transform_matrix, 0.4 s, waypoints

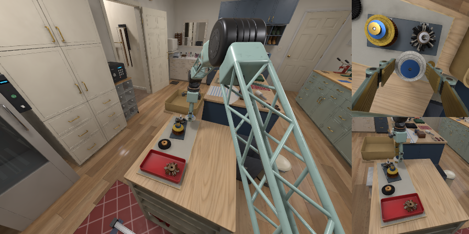R 871 431 131, 0 1 -100, 98 18 1, 87. Camera 61 242 719, 75 30 -59, 37 -93 0
matrix: -0.184 0.983 0.004 0.871 0.983 0.184 0.015 0.431 0.014 0.007 -1.000 0.131; gripper: 0.087

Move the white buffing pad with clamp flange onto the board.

matrix: -0.184 0.983 -0.002 0.865 0.983 0.184 0.001 0.399 0.001 -0.001 -1.000 0.052; gripper: 0.082
